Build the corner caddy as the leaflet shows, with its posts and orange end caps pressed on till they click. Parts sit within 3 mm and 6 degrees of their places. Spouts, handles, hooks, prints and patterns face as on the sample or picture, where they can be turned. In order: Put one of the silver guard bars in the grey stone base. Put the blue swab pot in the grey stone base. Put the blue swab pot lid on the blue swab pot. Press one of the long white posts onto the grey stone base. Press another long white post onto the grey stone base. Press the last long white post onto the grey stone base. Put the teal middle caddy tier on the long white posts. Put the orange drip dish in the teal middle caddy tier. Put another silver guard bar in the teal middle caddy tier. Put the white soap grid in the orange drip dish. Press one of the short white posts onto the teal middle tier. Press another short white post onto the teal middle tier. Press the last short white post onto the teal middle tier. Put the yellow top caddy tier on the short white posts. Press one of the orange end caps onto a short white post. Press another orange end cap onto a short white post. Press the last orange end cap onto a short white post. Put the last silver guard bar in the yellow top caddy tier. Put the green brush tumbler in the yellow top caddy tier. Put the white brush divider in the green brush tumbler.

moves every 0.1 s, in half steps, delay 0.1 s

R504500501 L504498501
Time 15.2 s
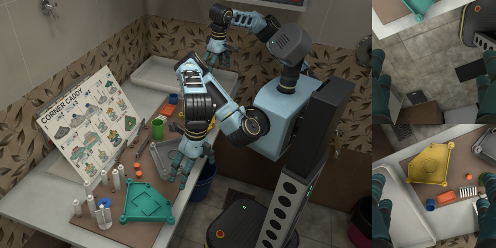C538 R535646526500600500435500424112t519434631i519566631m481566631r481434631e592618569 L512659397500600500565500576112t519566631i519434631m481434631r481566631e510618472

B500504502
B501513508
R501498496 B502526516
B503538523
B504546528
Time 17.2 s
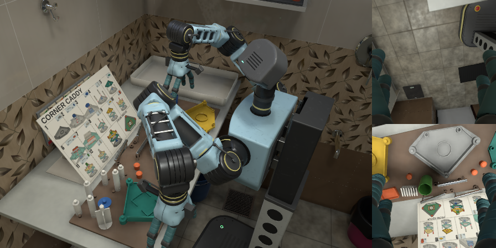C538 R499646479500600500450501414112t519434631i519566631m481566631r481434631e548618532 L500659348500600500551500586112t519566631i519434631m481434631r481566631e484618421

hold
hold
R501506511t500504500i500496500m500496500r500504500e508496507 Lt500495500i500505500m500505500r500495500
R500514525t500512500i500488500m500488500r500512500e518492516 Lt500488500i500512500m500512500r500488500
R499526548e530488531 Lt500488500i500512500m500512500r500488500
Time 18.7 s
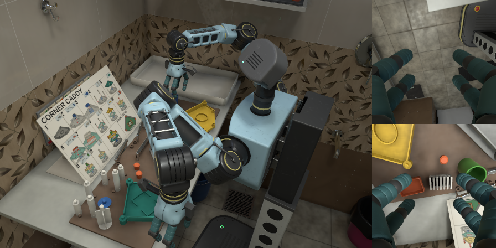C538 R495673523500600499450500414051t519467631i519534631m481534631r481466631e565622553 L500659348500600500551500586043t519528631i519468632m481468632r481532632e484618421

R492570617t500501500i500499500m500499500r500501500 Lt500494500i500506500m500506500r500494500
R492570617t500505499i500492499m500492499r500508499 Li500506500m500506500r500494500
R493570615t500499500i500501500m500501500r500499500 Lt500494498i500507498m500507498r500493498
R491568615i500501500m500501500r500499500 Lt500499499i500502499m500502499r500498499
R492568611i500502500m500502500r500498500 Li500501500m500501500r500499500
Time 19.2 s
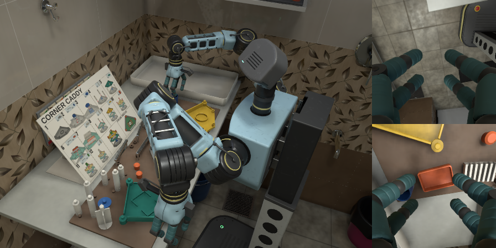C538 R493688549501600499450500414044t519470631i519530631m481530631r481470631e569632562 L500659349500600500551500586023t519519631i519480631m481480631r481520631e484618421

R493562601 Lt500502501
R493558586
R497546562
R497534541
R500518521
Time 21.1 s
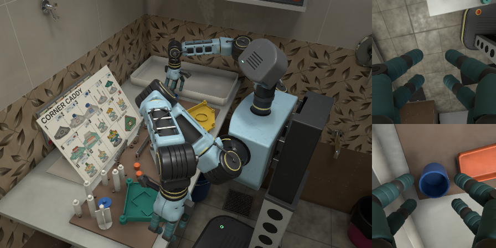C538 R492703570500600500450500414047t519469631i519531631m481531631r481469631e568641566 L498657350495600500552503585025t519521631i519479631m481479631r481521631e485618423

L422456572491518554500
L409450582491522562500
L400448588489524568500e561514597
L400446590489524568500e547532591
L399446592486522569500e516566581
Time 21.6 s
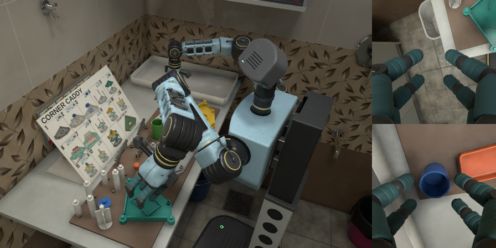C538 R492703571500600500450500414047t519469631i519531631m481531631r481469631e568641566 L478648367454589496557532576025t519521631i519479631m481479631r481521631e495618439

L399446592484522568500e484598568
L397448593483524566500e470618555
L399448594481524565500e471628545
L402448595480524563500e474638536
L404448597478526562500e479644525
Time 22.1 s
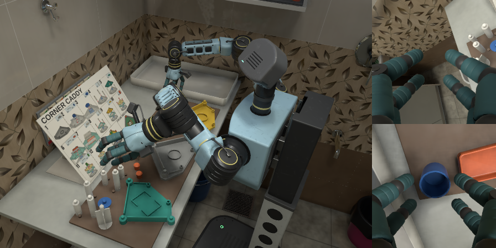C538 R492703571500600500450500414047t519469631i519531631m481531631r481469631e568641566 L455635388417556497543567561025t519521631i519479631m481479631r481521631e494638454

L407448600479528560500e486638512
L412448604480530557500e489632496
L420448605482532551500e488622486
L430450606481534546500e486606472
L446456602481538538500e481584462
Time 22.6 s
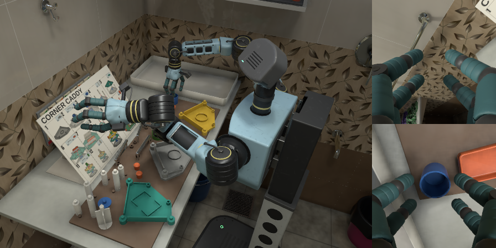C538 R492703571500600500450500414047t519469631i519531631m481531631r481469631e568641566 L435622411402519509521589541025t519521631i519479631m481479631r481521631e490667456

L461462597484540531500e474568456
L478470589484544522500e472544455
L490478583486544517500e472532455
L507490578489546509500e479520466
L519504573489546503500e485514474
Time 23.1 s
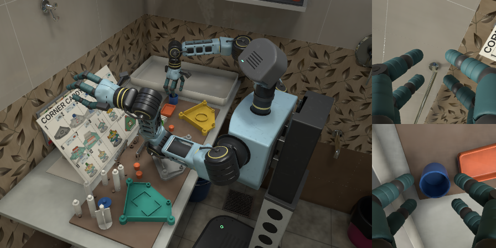C538 R492703571500600500450500414047t519469631i519531631m481531631r481469631e568641566 L428615432407503537513596525025t519521631i519479631m481479631r481521631e484680447

L531522569489546494500e491512482
L539538567488546486500e490516478
L544552560486540479500e465540418
L547564555482536471500e447554357
L549586551477530461500e445548319
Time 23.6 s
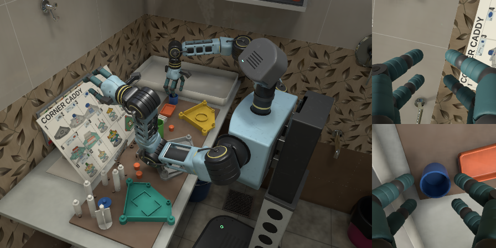C538 R492703571500600500450500414047t519469631i519531631m481531631r481469631e568641566 L436622449424514564527596511025t519521631i519479631m481479631r481521631e481685440

L551606550470524450500e459522315
L554622549462518442500e471494329
L552630546456512435500e479468355
L550636541450504432500e484450392
L547636536446496432500e485438422
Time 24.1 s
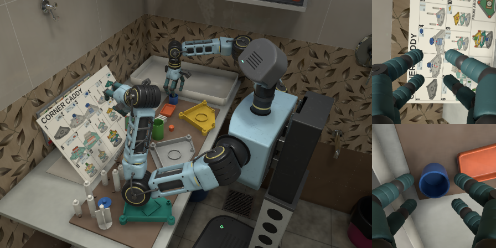C538 R492703570500600500450500414047t519469631i519531631m481531631r481469631e568641566 L447647460447557563561577482025t519521631i519479631m481479631r481521631e471688403

L544636533444490434500e486434453
L543636530441486435500e485434481
L539636529440484439500e486446504
L538636527442482446500e488460524
L533630523449484454500e492476533
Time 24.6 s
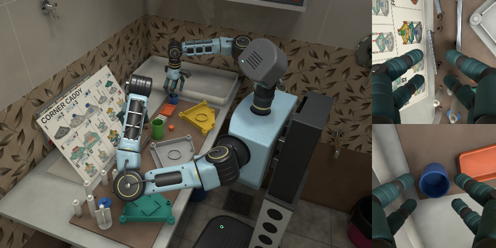C538 R492703570500600500450500414047t519469631i519531631m481531631r481469631e568641566 L457678467481595525590528465025t519521631i519479631m481479631r481521631e468675394

L524620516460488466500e494478525
L516598509473492479500e496482511
L510570503487496489500e498480493
L504542499e499486489
L503520497
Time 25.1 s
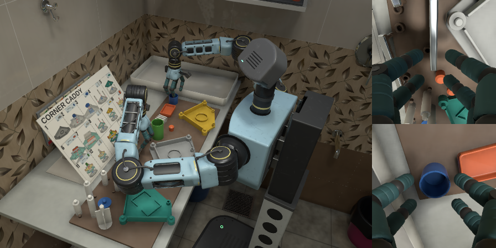C538 R492703571500600500450500414047t519469631i519531631m481531631r481469631e568641566 L462701470499600500595500469025t519521631i519479631m481479631r481521631e467670398

L501506498
hold
hold
hold
L503514499e500498500
L500528500e500492494
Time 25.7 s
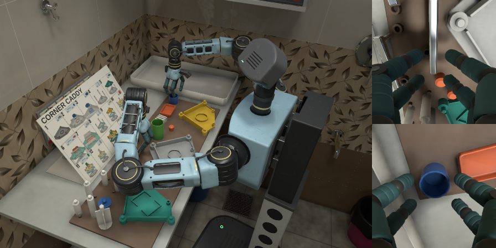C538 R492703571500600500450500414047t519469631i519531631m481531631r481469631e568641566 L462703470500600500595500469025t519521631i519479631m481479631r481521631e467669397

L500536500
L500534500t500495500i500506500m500506500r500494500
L501528498
L503518499t500495500
L503510499t500495500i500506500m500506500r500494500
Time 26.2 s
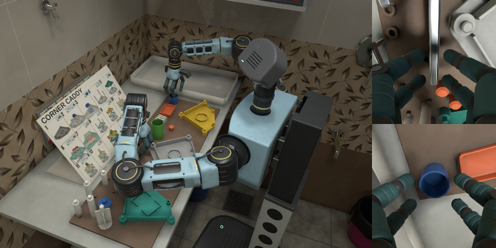C538 R492703570500600500450500414047t519469631i519531631m481531631r481469631e568641566 L462709470500600500595500469018t519517631i519483631m481483631r481517631e467669395

Lt500495500i500505500m500505500r500495500
Lt500494498i500510497m500510497r500490497
Lt500489495i500518492m500518492r500482492
Li500518491m500518491r500482491
Lt500491496i500514493m500514493r500486493
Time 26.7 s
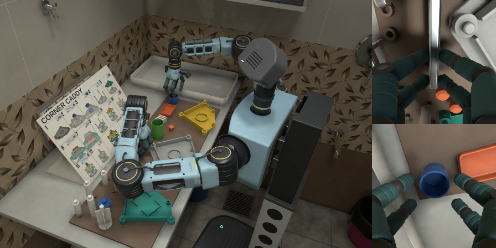C538 R492703570500600500450500414047t519469631i519531631m481531631r481469631e568641566 L462711470500600500595500469007t519512631i519489631m481488631r481512631e467670395

L503490499
L503482497i500514493m500515493r500485493
L513466494t500490496i500516492m500516492r500484492
L528452490i500517492m500517492r500483492
L554440484500502500500t500490495r500482491e498458493
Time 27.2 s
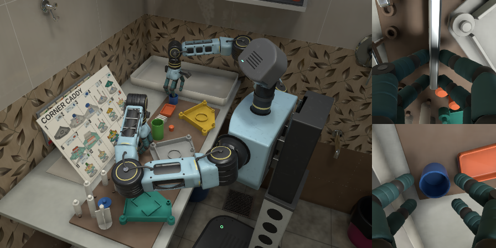C538 R492703570500600500450500414047t519469631i519531631m481531631r481469631e568641566 L462708470500600500595500469006t519512630i519489631m481489631r481511631e467669395

L579436477500504500500e499444485
L605446468498506499500e503442478
L625462462499508497500t500489496i500518491m500519491r500481491
L635486459499508497500t500488495i500520490m500521490r500480490
L635502459499508497500t500487495i500521489m500521489r500479489
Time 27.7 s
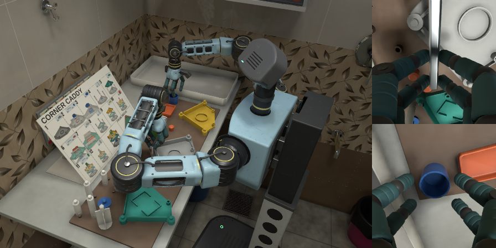C538 R492703570500600500450500414047t519469631i519531631m481531631r481469631e568641566 L480696465499600501594501465006t519511630i519489631m481489631r481511630e467659392

L619516463499506497500
L598526468499506497500
L567528480t500488495i500520490m500520490r500480490
L542524488
L521516494t500489495i500519490m500519490r500481490
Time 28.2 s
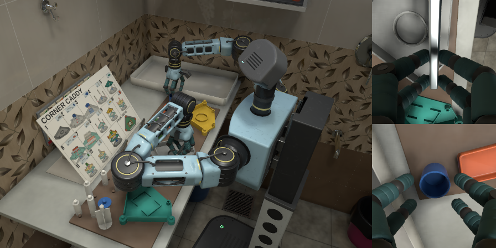C538 R492703570500600500450500414047t519469631i519531631m481531631r481469631e568642566 L504699458499600500592501461006t519511630i519489630m481489631r481511630e467659393

Li500518491r500481491
Lm500519491
hold
hold
L503502499
L503506497503500499500
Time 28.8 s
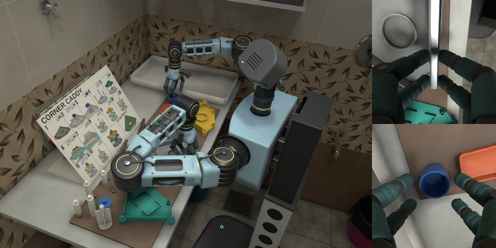C538 R492703570500600500450500414047t519469631i519531631m481531631r481469631e568642566 L506702457500600500592500461006t519511630i519489630m481489631r481511631e467660393

L503512497503498499500
L501514496
L501518498
L501520498
L503520499
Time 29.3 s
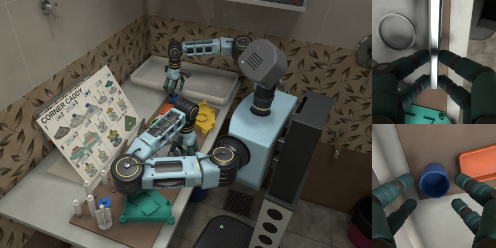C538 R492703570500600500450500414047t519469631i519531631m481531631r481469631e568642566 L506705457500600501592500462006t519511630i519489630m481489631r481511631e467662392

L503520499
hold
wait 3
L501502498t500495498i500510496m500510496r500490496
L501498498t500499500i500499500m500499500r500499500
Lt500502500i500498500m500498500r500502500
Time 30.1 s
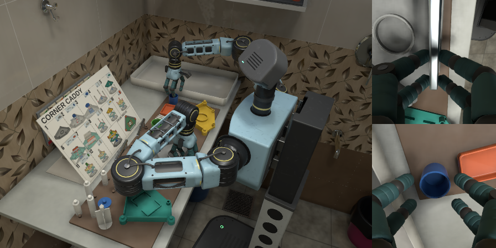C538 R492703571500600500450500414047t519469631i519531631m481531631r481469631e568642566 L506707457500600501592500462006t519512630i519489630m481489631r481511631e467663392

L501496498t500504500i500496500m500496500r500504500
L501490496t500507500i500493500m500493500r500508500
L499480496t500507500i500493500m500492500r500508500
L490466491500502500500m500495500r500505500
L476456482500506500500
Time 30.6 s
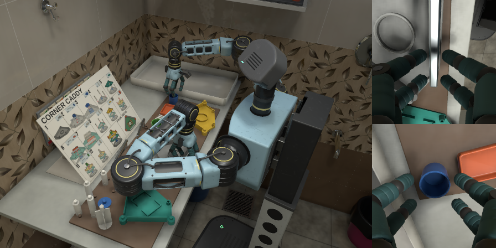C538 R492703570500600500450500414047t519469631i519531631m481531631r481469631e568642566 L506705457501600501592500462020t519518630i519482631m481482631r481518631e467662392

L451452463499512502500e516480438
L427452447499516502500e526486412
L402458431499520502500e540494395
L389466420500524500500e552498389
L380472415498526499500
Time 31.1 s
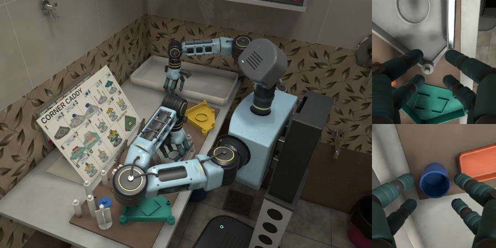C538 R492703571500600500450500414047t519469631i519531631m481531631r481469631e568641566 L494695449500600501588500453025t519521630i519479631m481480631r481520631e471659377

L377474412497528501500
L377474412497528501500
L377476412497526503500
L377482412497526503500
L380490415497526503500
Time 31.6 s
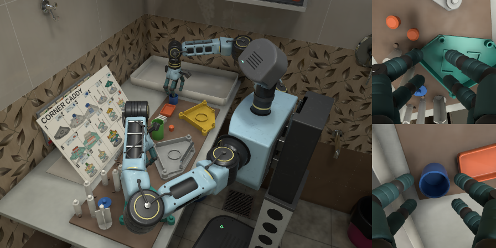C538 R492703570500600500450500414047t519469631i519531631m481531631r481469631e568641566 L467689430501600501577500436025t519521630i519479631m481480631r481520631e483659359

L394506424499524502500
L411520436499520502500
L437530455497514503500
L459530470497508503500
L481522486
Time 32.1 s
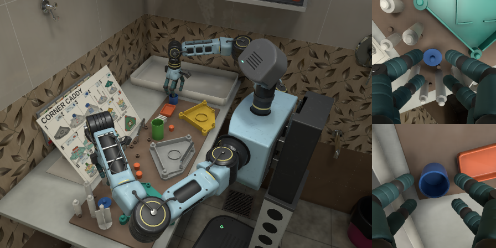C538 R492703570500600500450500414047t519469631i519531631m481531631r481469631e568641566 L444691415501600501565500424025t519521630i519479631m481480631r481520631e486660355

hold
hold
L502500501
hold
R502502501
R500514500
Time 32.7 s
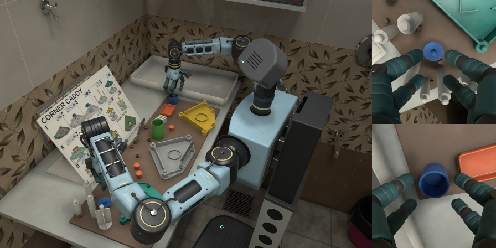C538 R492703570500600500450500414047t519469631i519531631m481531631r481469631e568641566 L442694413500600500564500423025t519521630i519479631m481480631r481520631e487661355

R497530501
R497538501
R499536502t500504500i500495500m500495500r500505500
R502526501
R503518499t500504500
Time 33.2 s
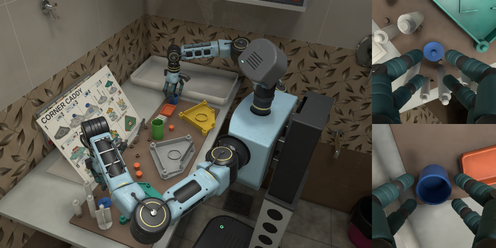C538 R491709571500600500450500414046t519469631i519531631m481531631r481469631e567644566 L442694413500600500564500423025t519521630i519479631m481480631r481520631e487661355

Rt500504500i500495500m500495500r500505500
R503504499499500502500t500504500i500495500m500495500r500505500
Rt500504500i500495500m500495500r500505500
Rt500501500
Rt500507498i500487496m500487496r500513496
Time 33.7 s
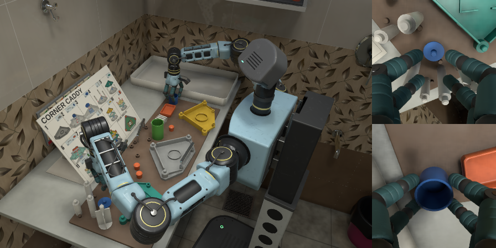C538 R491711570500600500450500414033t519476631i519524631m481524631r481475631e567645566 L442694413500600500564500423025t519521630i519479631m481480631r481520631e487661355

Rt500514495i500478491m500478491r500523491
Rt500515494i500476490m500476490r500525490
R504498501t500513496i500479492m500480492r500522491
Rt500511496i500481493m500481493r500521492
R504500501t500507498i500487496m500487496r500515495
hold
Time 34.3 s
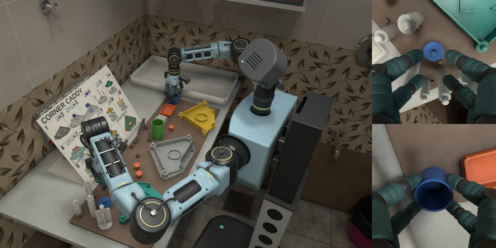C538 R491711571500600500450500414027t519478629i519521630m481521630r481478630e567645567 L442694413500600500564500423025t519521630i519479631m481480631r481520631e487661355

R502500501t499507499r500514496
Rm500487496
hold
R503494499
R503488499t500507498i500488497m500489497r500513496
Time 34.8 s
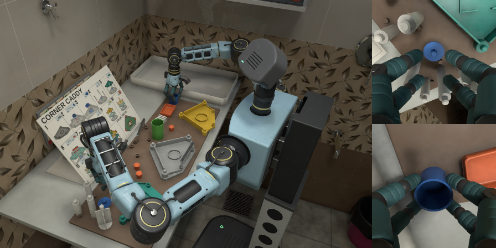C538 R491711571500600500450500414028t519478630i519522630m481521630r481477631e567645567 L442694413500600500564500423025t519521630i519479631m481480631r481520631e487661355

R502476492t500506498i500489497
R505460478500498500500m500490497r500512496
R506450454500494500500i500489497
R507446425500488500500t499505499
R508454396500484500500
